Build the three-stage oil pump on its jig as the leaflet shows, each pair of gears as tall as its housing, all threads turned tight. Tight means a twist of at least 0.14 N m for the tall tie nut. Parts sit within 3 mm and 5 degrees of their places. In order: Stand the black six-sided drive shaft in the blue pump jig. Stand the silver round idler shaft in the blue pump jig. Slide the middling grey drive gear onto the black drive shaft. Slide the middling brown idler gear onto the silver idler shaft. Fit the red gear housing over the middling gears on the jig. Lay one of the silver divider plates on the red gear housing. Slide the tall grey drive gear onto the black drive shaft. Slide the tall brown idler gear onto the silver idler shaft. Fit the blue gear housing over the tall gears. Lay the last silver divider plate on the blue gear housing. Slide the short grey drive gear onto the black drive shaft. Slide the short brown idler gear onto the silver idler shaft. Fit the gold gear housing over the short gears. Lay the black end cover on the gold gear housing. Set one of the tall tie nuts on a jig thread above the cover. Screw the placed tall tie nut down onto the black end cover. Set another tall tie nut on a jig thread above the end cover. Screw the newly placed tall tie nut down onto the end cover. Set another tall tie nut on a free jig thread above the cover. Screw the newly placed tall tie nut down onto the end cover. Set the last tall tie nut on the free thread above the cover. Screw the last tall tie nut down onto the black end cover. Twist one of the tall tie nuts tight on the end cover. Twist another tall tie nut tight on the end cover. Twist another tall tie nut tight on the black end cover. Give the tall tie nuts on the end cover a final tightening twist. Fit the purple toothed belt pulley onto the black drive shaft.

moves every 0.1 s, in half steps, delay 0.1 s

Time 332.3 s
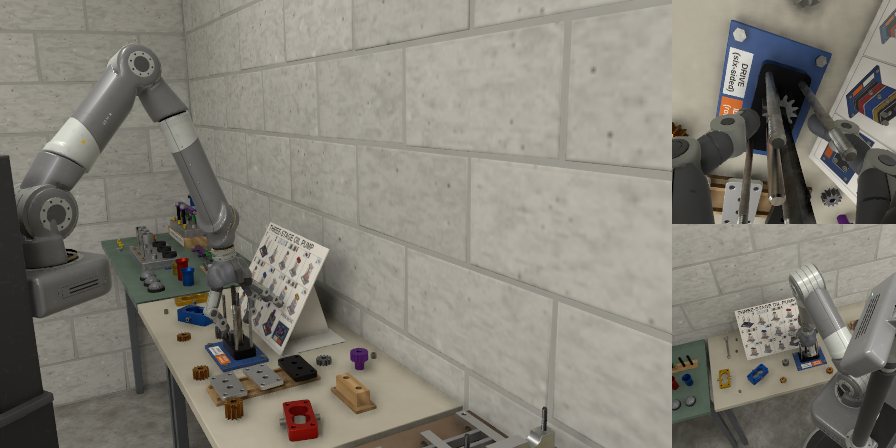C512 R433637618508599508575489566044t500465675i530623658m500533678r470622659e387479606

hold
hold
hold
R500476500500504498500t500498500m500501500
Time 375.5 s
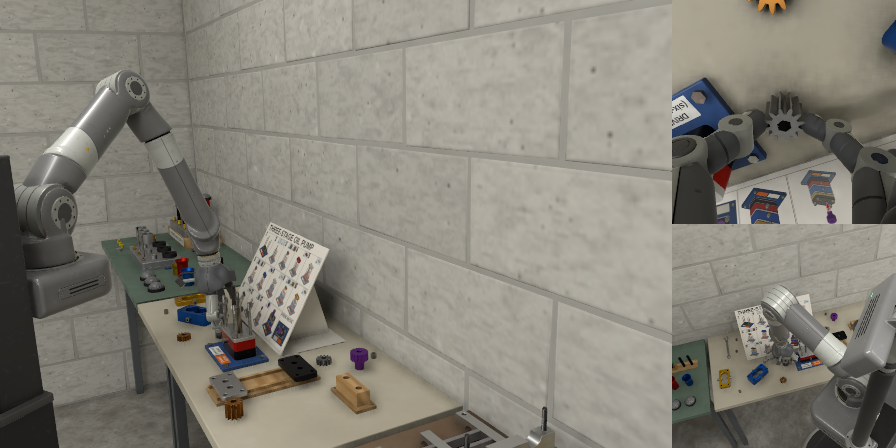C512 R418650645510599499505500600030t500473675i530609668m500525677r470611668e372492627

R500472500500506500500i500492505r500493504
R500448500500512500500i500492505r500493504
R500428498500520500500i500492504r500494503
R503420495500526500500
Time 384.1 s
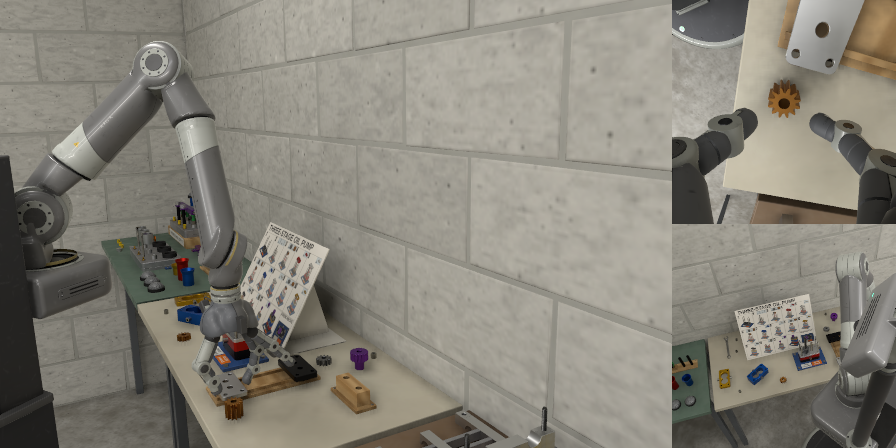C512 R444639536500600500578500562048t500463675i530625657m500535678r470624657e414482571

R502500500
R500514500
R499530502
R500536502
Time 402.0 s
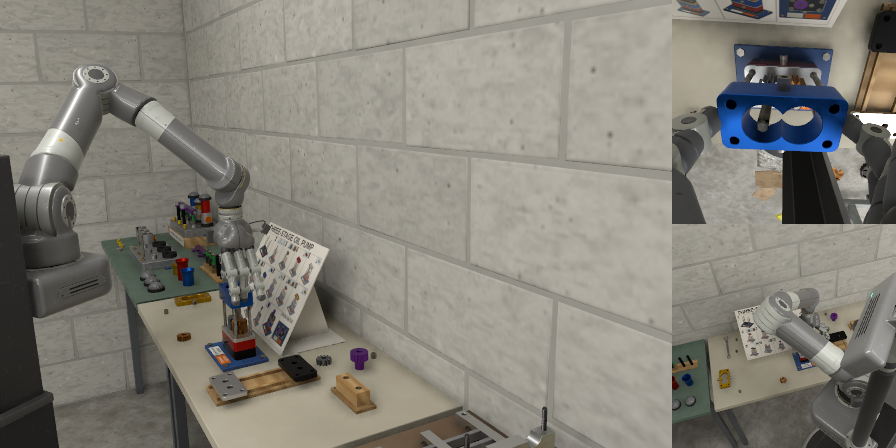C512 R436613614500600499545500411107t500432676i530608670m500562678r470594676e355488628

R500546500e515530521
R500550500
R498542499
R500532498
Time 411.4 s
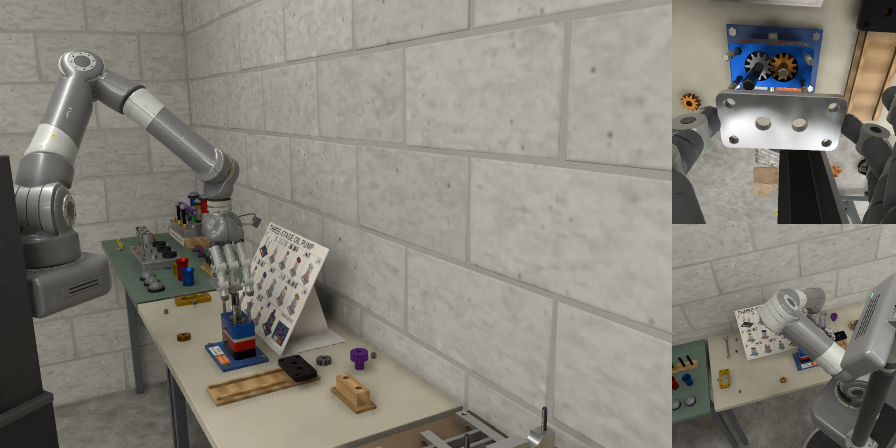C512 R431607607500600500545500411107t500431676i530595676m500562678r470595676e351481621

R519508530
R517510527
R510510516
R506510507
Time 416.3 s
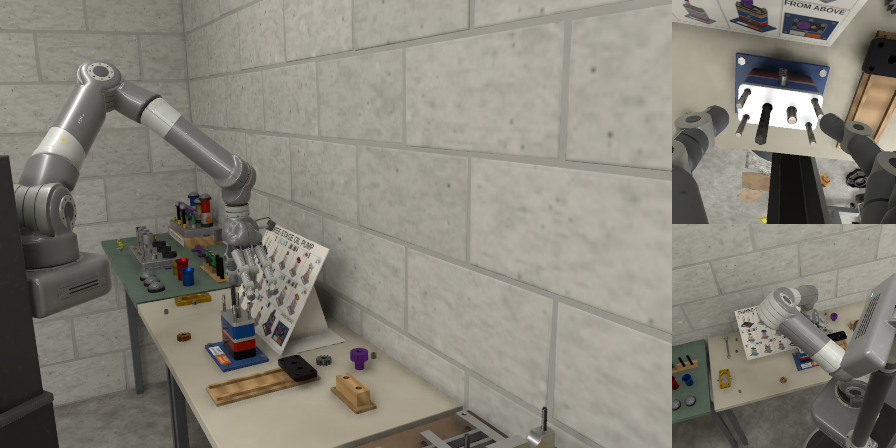C512 R442611617501600500555499417092t500433678i530619662m500548678r470618662e359487626

R568466527501464498500t500506499m500488500
R569472521501464498500t500512499m500488500
R564482512501464498500t500515500m500495500
R558498495501464498500t500514500m500495500
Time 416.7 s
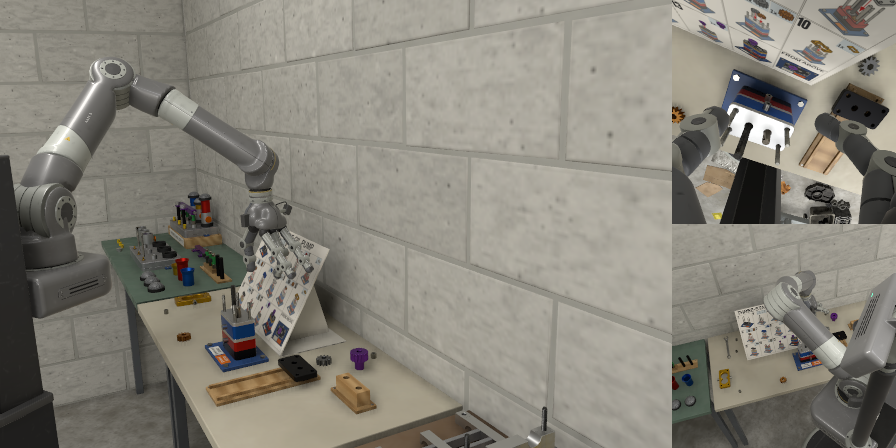C512 R457603622502600501576499435076t500439676i530625657m500538678r470624657e368485623

R555510479501464498500t500511500e554508485
R549520466502464500500t500511500e557508482
R546528460504464499500t500512500e560508478
R547530456503464497500t500512500
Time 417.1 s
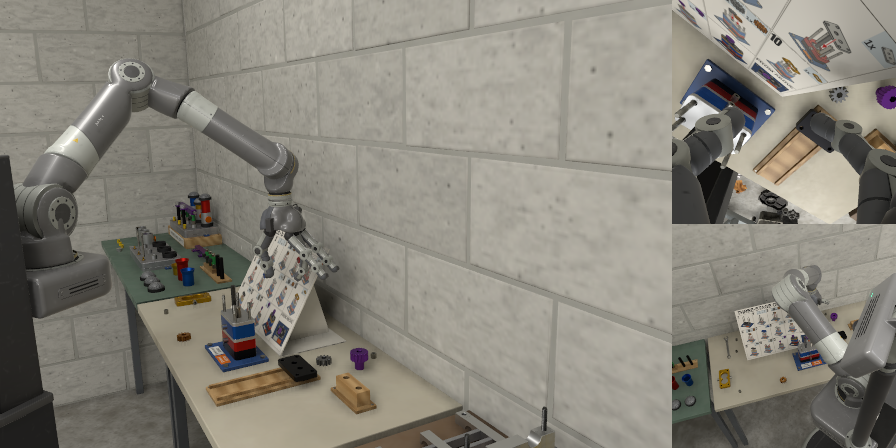C512 R469606617502600503591500459059t500453676i530625657m500535678r470625657e381487619

R547530456503464497500t500506499i500498502m500489498r500498502
R548530458503464497500t500502500i500500499m500499500r500501500
R547530456501464498500t500503500i500500499m500502500
R547530456502464500500i500501499
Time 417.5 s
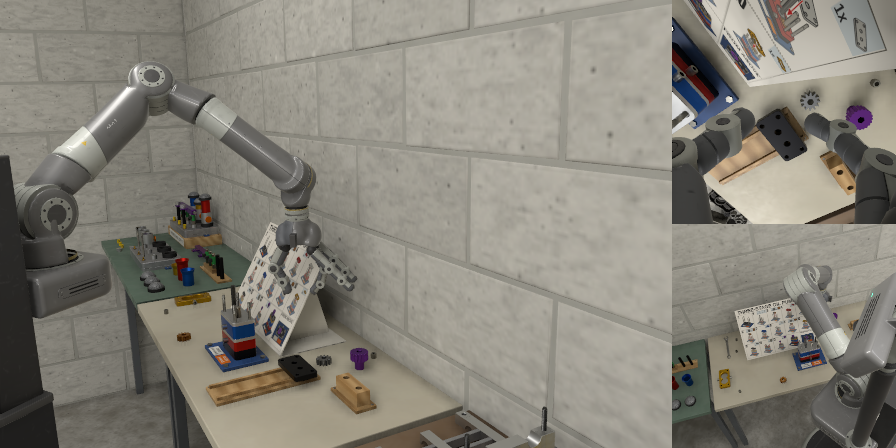C512 R479613607502600505599499487047t500461676i530623658m500531678r470625657e395489613

R544530459502464500500
R538534462503466497500
R530536472503466497500
R520540481502464500500
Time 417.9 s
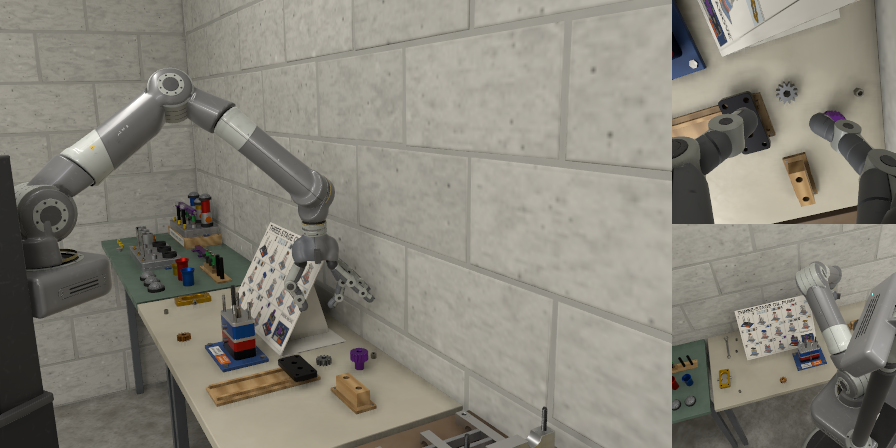C512 R489621598500600508599498515048t500463676i530625657m500534678r470624658e407494605

R512544489502464500500
R505548495502464500500
R500550500502464500500
R498550500502464500500e524526490
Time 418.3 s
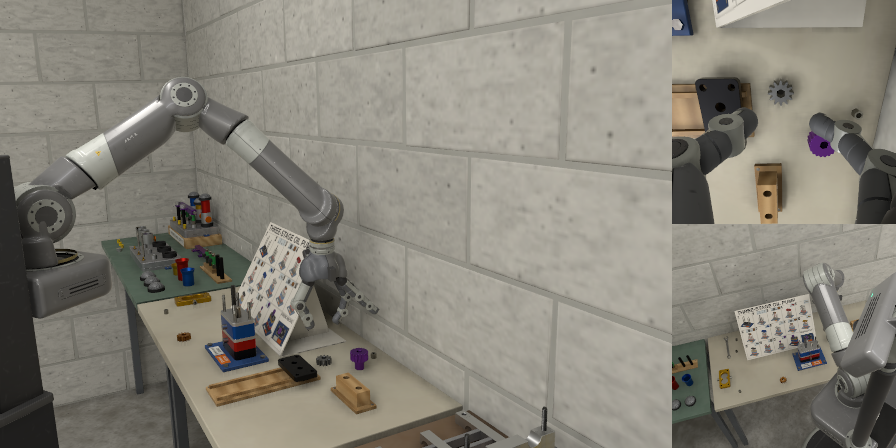C512 R491631596498600509590498543048t500463676i530625657m500534678r470624658e416499600

R500548500502466500500e522526491
R502542500502470500500e522524489
R500532500502476500500e518518490
R500516500502488500500e507508496
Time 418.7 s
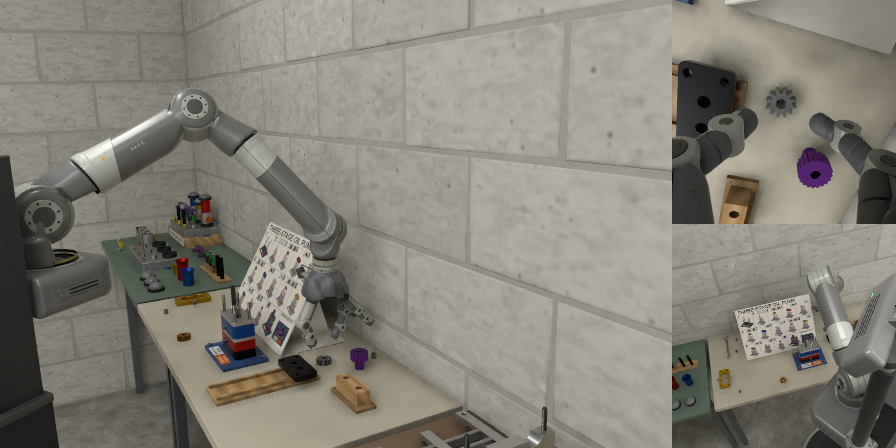C512 R491641596495599509577498564048t500463676i530625657m500534678r470624658e421505598

hold
hold
hold
R500514498
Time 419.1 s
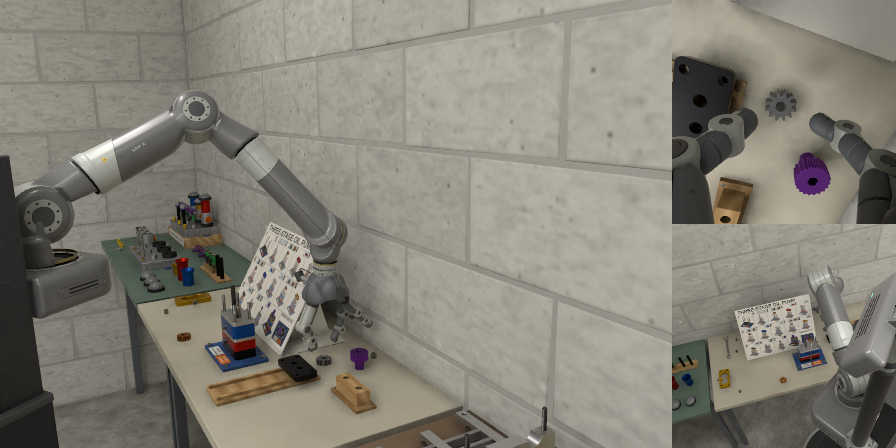C512 R491643597495599510575497566048t500463676i530625657m500534678r470624658e423506597

R498530499
R498538499
R498536500500502500500
R498532500
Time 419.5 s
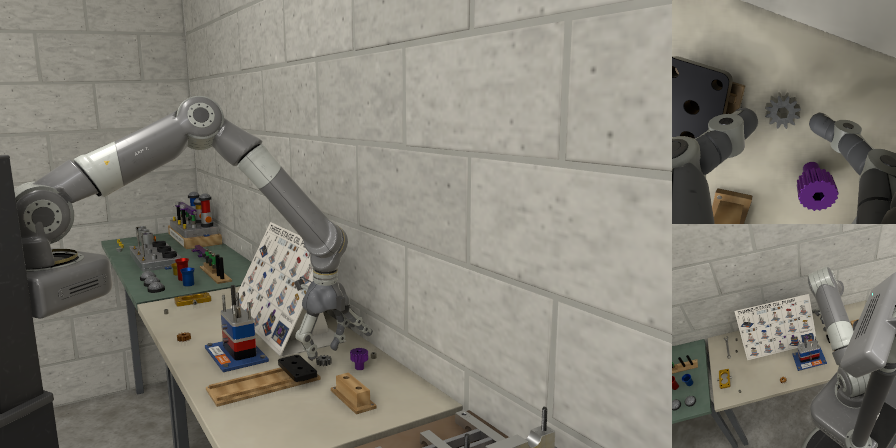C512 R491649596495599509575498566048t500463676i530625657m500534678r470624658e424510597

R498526500
R500514500
hold
hold
Rt500508500m500492500r500501499
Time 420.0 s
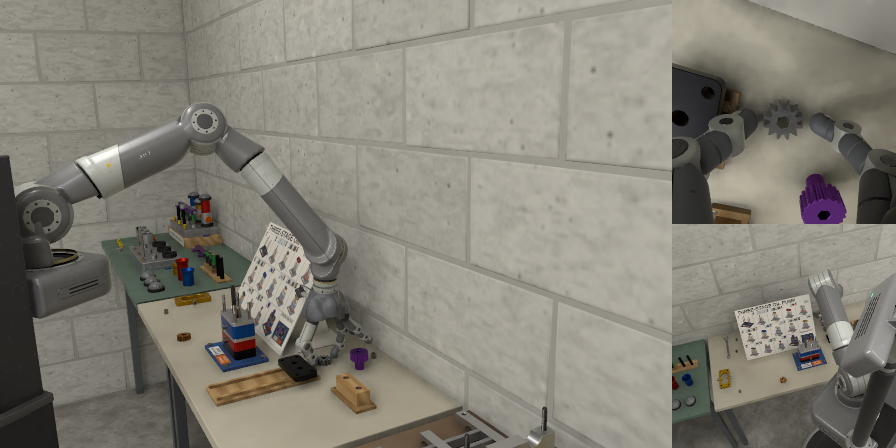C512 R490653596495599509575498566048t500464676i530625657m500534678r470624658e426513598

Rt500512500m500488500
Rt500512500m500488500
Rt500502499i500499501m500497499r500501499
Rt500504498i500496504m500493497r500499501
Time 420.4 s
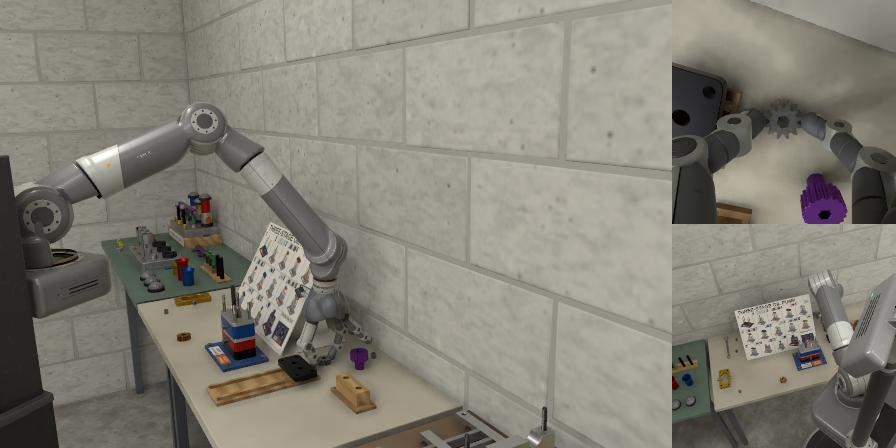C512 R490653596495599509575498566033t500471677i530625657m500527679r470623658e426513598

Rt500507497i500493506m500488495r500495504
Rt500509497i500493506m500487495r500491507
Rt500510497i500492506m500487496r500492507
Ri500492506r500492506
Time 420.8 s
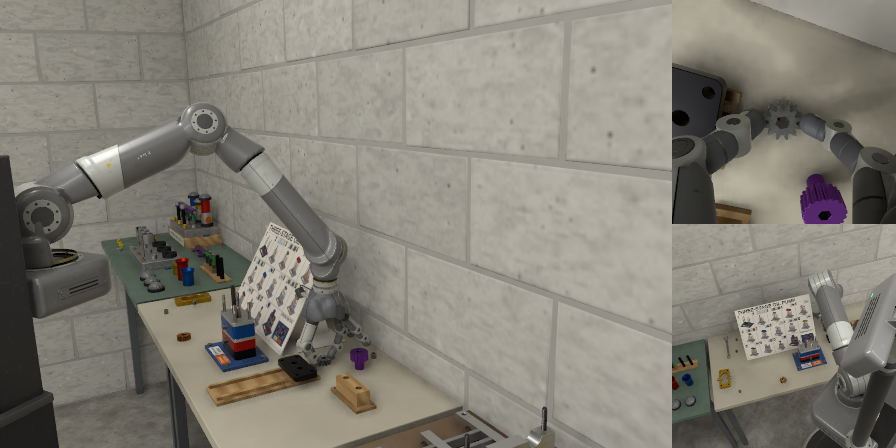C512 R490653596495599509575498566031t500471675i530618663m500525677r470616664e426513598

Ri500492506r500492506
Ri500492505r500495504
R500486500i500492505
R500458500
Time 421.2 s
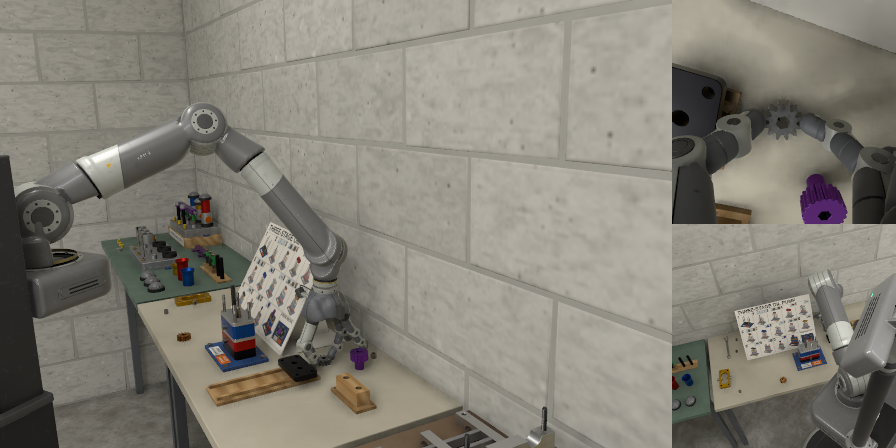C512 R490653596495599509575498566031t500471675i530608670m500525677r470607671e426513598

R495430497i500494504r500501499
R486416493500502500500
R473412490500506500500
R459416483500508500500i500500499r500503498
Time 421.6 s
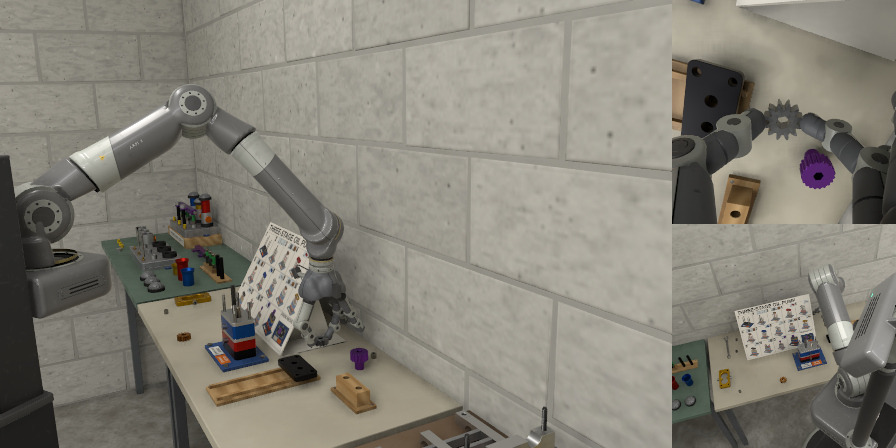C512 R488638595496599510576497565031t500471675i530601674m500525677r470604673e421503596

R445420476500512502500e443430495
R436424472499514502500i500500499e437430494
R431430477499514502500i500496502e436432488
R430436482499514502500i500494503
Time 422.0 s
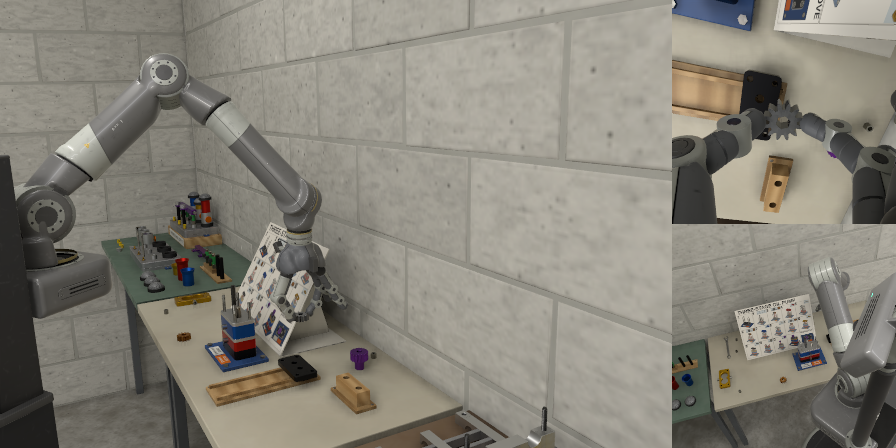C512 R476620590497599510582497557031t500471675i530601673m500525677r470604673e408486594

R427446497499518502500
R426456519499520502500
R425468540499520502500
R423480557499522502500
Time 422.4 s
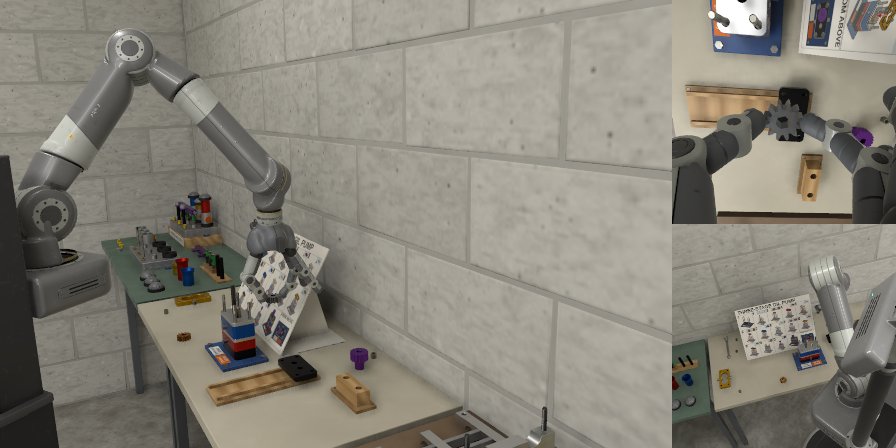C512 R460609592498599511589497545031t500471675i530596676m500525677r470604673e392473592

R423486567500524502500
R424486569500524502500
R427488564499522502500
R433488557500518502500e442486505
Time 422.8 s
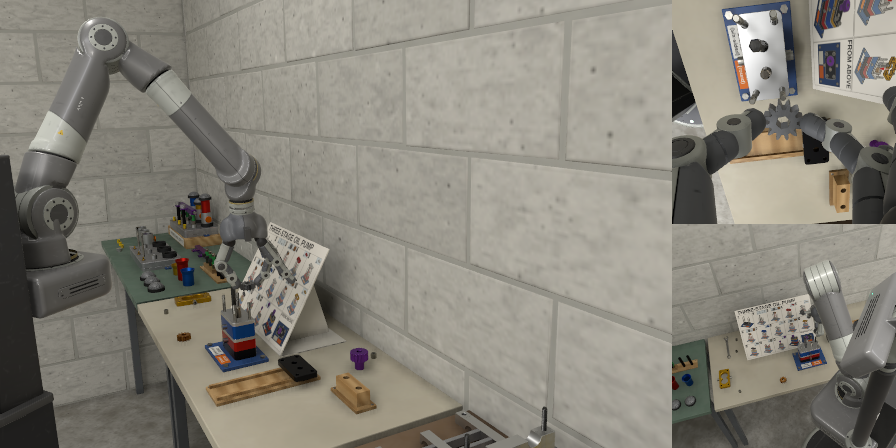C512 R443605606499599511596497528031t500471675i530595676m500525677r470604673e376466593

R454492542500514500500e458492504
R480496519
hold
hold
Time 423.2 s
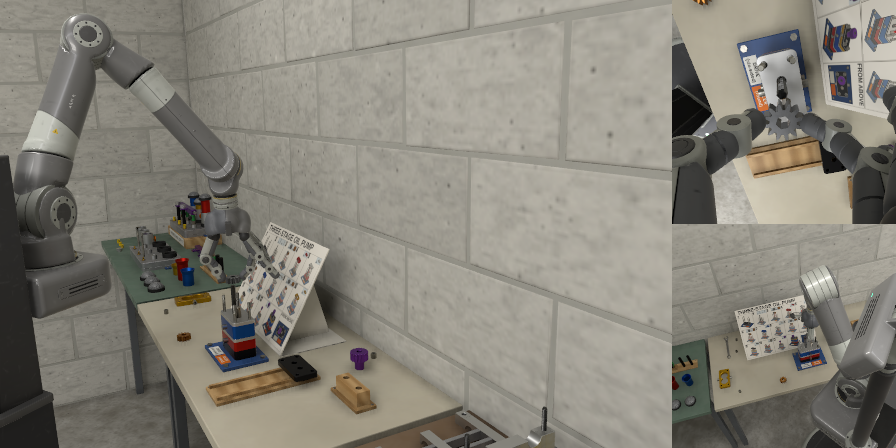C512 R434604613501599510598497520031t500471675i530595676m500525677r470604673e367464593

R500500500500500502500
hold
hold
R497504513
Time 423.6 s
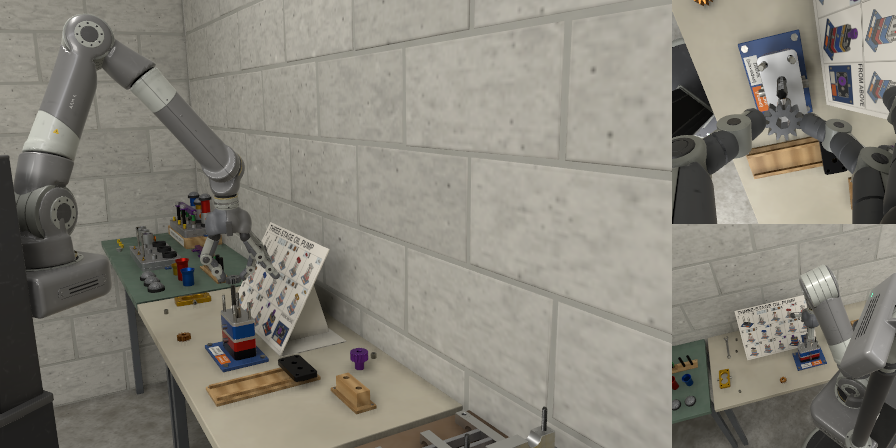C512 R435604613500599510598498520031t500471675i530595676m500525677r470604673e367464593

R493510524502498500500
R491516525
R495516515500498502500
R499514506
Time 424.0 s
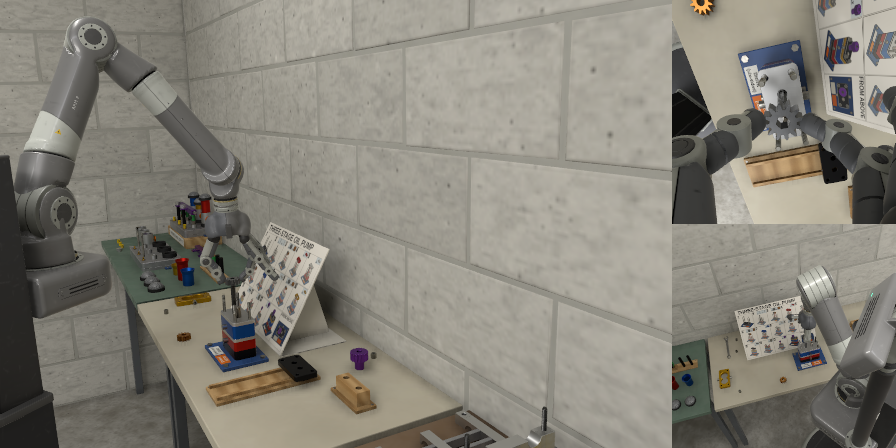C512 R433606617500599511598498521031t500471675i530595676m500525677r470605673e368465596

R500512500
hold
R500500500
hold
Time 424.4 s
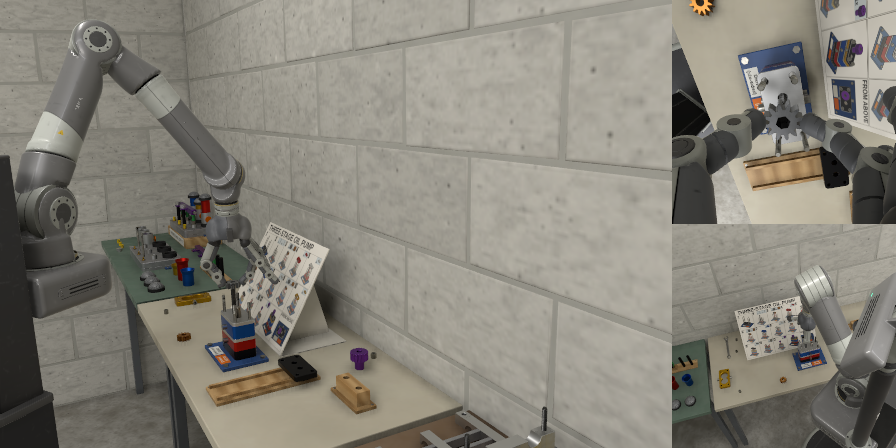C512 R433609618499599511598499521031t500471675i530595676m500525677r470605673e369467598

R500500500
R500504500
R500524500
R500546500
R500560500500502500500
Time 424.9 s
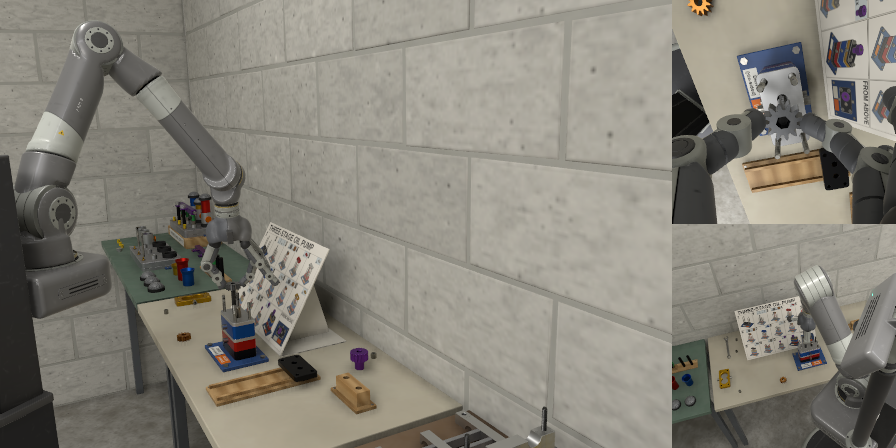C512 R433611618499599511598499521031t500471675i530595676m500525677r470605672e371468599

R500562500
R498550499
R500534500
R500516500
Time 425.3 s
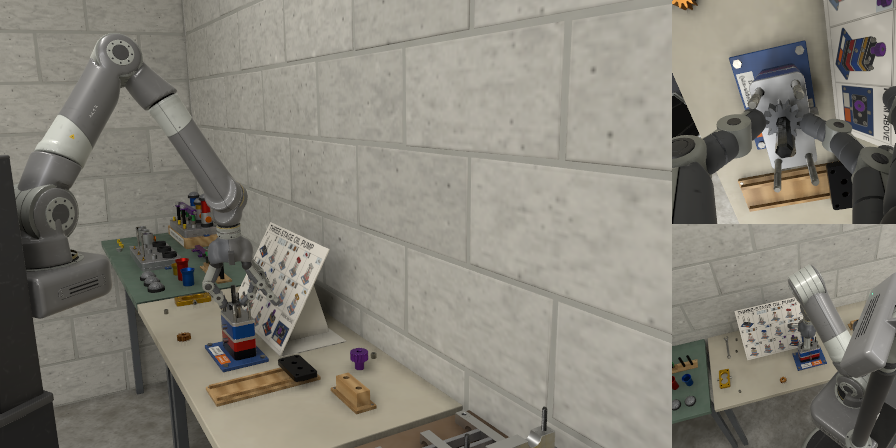C512 R433624618499599511598499520031t500471675i530595676m500525677r470605672e378474605

hold
hold
hold
R500500500t500507498m500490497r500502498
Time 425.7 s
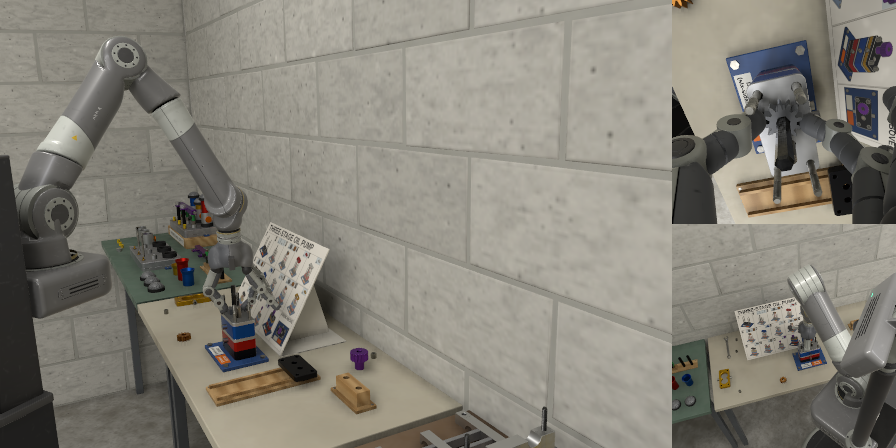C512 R433626618499599511598499520031t500471675i530595676m500525677r470605672e380475606

Rt500502499m500497499r500501499
Rt500499500m500501500r500501500
Rt500498500m500502500
Rt500497500m500503500
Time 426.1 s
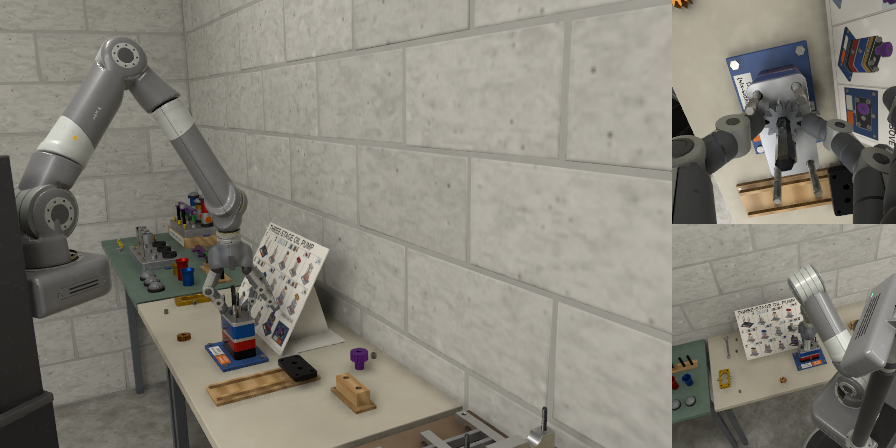C512 R433626618499599511598499520033t500470675i530595676m500526677r470602674e380475605

Rt500496500m500503500
Ri500504498m500504500r500502499
Ri500516491r500511492
Ri500517490m500503500r500512492
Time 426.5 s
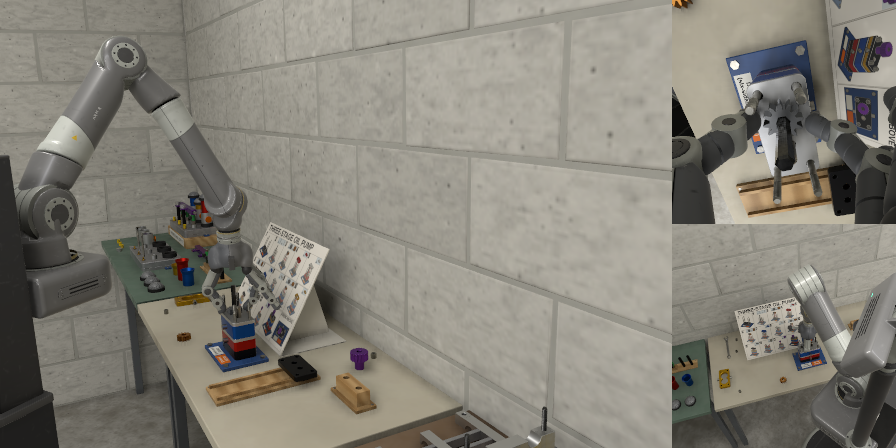C512 R433626618499599511598499520041t500466675i530598675m500531677r470607671e380475605

Rt500499500i500516490r500507495
Ri500514490r500513489
Ri500512491r500510492
Rr500509492
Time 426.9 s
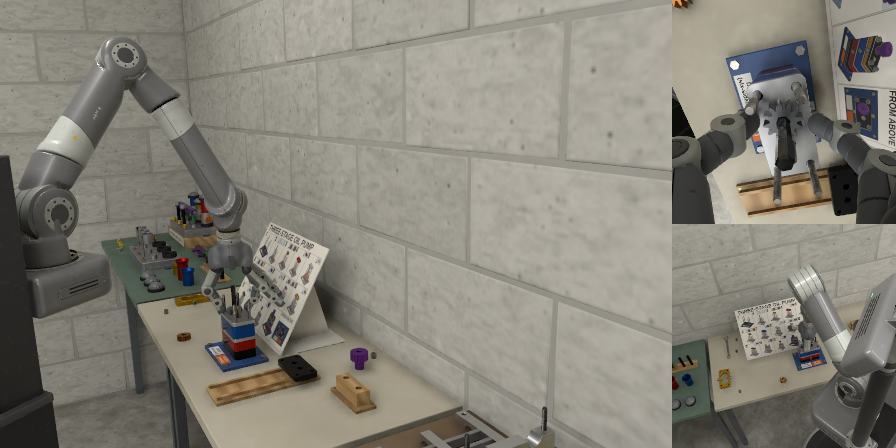C512 R433626618499599511598499520044t500465675i530619662m500533678r470617664e380475605

R500496500t500498500m500501500r500508493
R500476500i500501499r500505496
R498452500m500502500
R497436503
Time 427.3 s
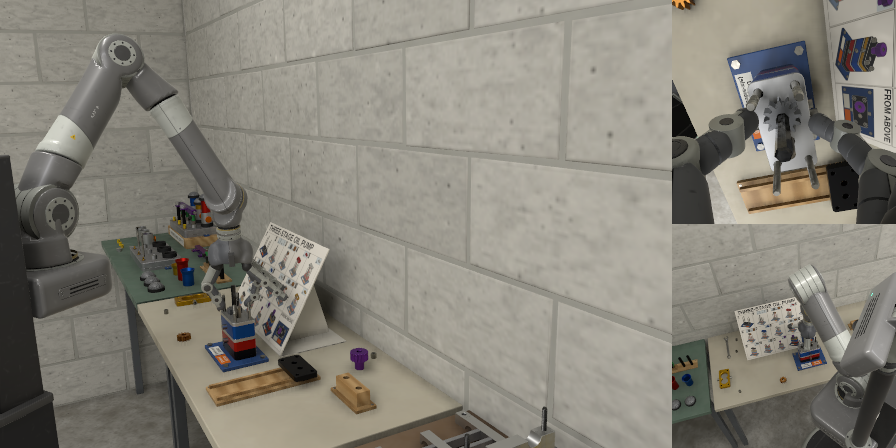C512 R433623618499599511598499520046t500464675i530624658m500533678r470624658e379474605

R498434509i500502498
R496450526498500499500e459484493
R492476543498498499500e466498514
R486506563496496501500
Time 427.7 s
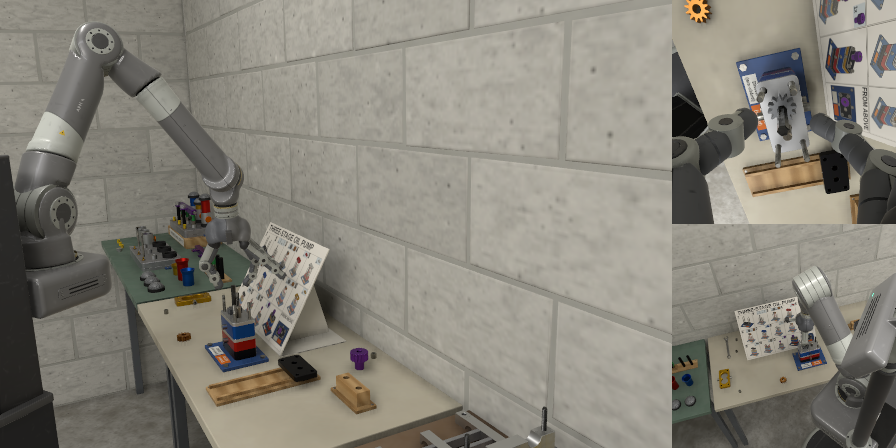C512 R433611621500599511598498520048t500464675i530623659m500535678r470625657e369468600

R481530574496496499500
R472544572496496499500
R461548561496496499500
R448550541498496499500
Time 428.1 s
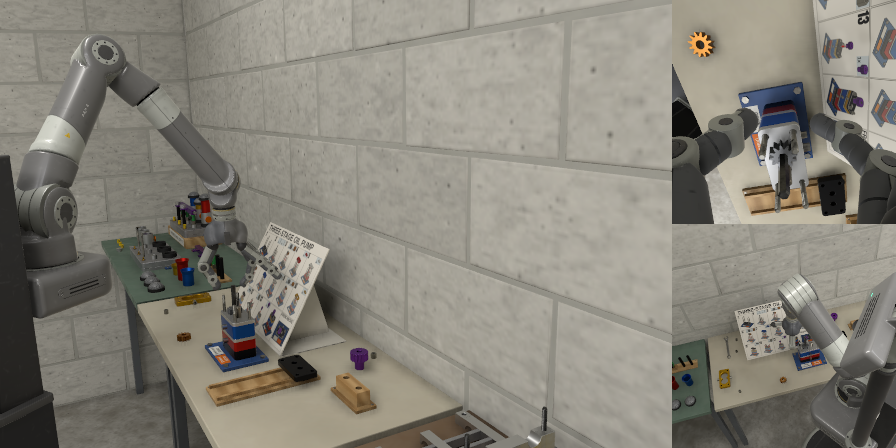C512 R427617637500600507597499524048t500464675i530623659m500535678r470625657e366473610

R434552524498496499500
R424552510497496497500
R419554505497496497500
R418554503496496499500
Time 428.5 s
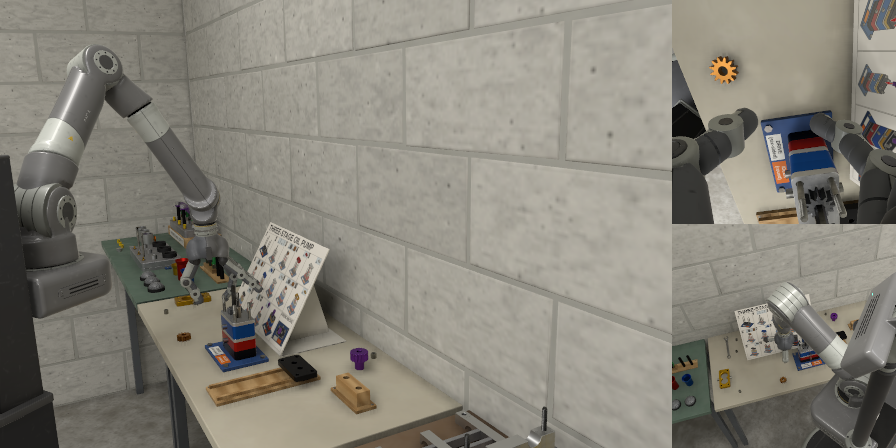C512 R412629642501600504596498527048t500464675i530623659m500535678r470625657e361478617

R422552500496496499500
R428548500498496499500
R438540500498496499500
R465522500
